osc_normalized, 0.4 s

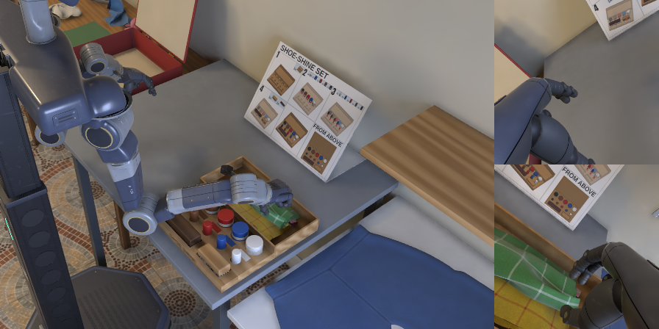R 462 -392 93, 16 8 -98, 98 14 17, 37, tips 15 21 124, 24 73 125, 6 73 125, -10 41 66, -21 39 59. L 322 145 187, 5 0 -100, -97 -23 -5, 96, tips 15 12 123, 24 -106 124, 6 -106 125, -10 -40 66, -21 -39 59. Base. Camera -294 -1252 1290, 45 59 -67, 82 -58 4

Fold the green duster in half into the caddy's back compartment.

[0.015, -0.003, -0.057, -0.011, 0.047, 0.025, 0.22, 0.000, 0.000, 0.000, 0.000, 0.000, 0.000, 0.000, 0.000, 0.000, 0.000, 0.000, 0.000, 0.000, 0.000, 0.000, 0.000, 0.000, 0.000, 0.000, 0.000, 0.000, -1.00, 0.000, 0.000, 0.000, 0.000, 0.000, 0.000, 0.000, 0.000, 0.000, 0.000, 0.000, 0.000, 0.000, 0.000, 0.000, 0.000, 0.000, 0.000]
